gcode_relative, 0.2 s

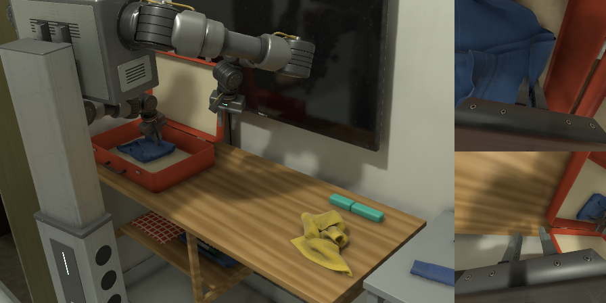R 437 -171 1006, 23 25 -94, -31 93 17, 35. L 545 274 796, 27 7 -96, 95 -20 25, 7. Base. Camera -904 -1178 1727, 71 54 -44, 57 -82 -7

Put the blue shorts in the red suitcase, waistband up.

T2 G91 G1 X0.3 Y0.3 Z2.1 A0.0 B0.0 C0.0 S36.3
